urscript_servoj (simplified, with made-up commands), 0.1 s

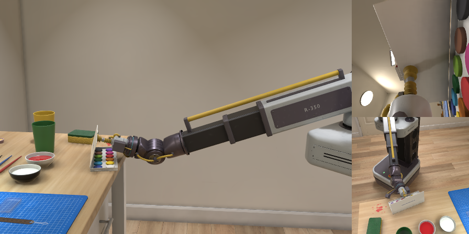R joints -43 69 93 121 156 -39 -67, 626 598 72, 52 82 26, 14 22 -97, 0. Torso joints 515. Camera -455 1246 451, 72 -65 -24, -67 -74 2
servoj([-0.7459, 1.2122, 0.093, 0.121, 2.7303, -0.6740, -1.1738])
rq_move(255)
set_torso([0.515])

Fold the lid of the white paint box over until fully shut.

servoj([-0.7467, 1.1861, 0.096, 0.124, 2.7952, -0.7891, -1.2305])
